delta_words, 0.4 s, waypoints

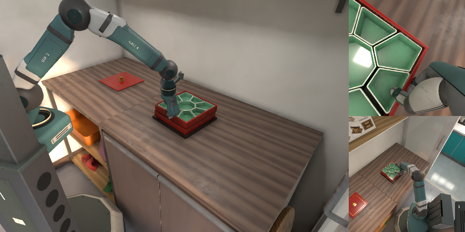R -25 565 855, -32 80 51, 43 60 -67, 0, tips 41 49 118, 19 47 122, 6 41 64. Base. Camera 640, 1 56 83, 100 -1 0

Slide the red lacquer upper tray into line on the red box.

R left 3 down 1 near 4 cw 1t485521490i501495497m500500500 B500500500
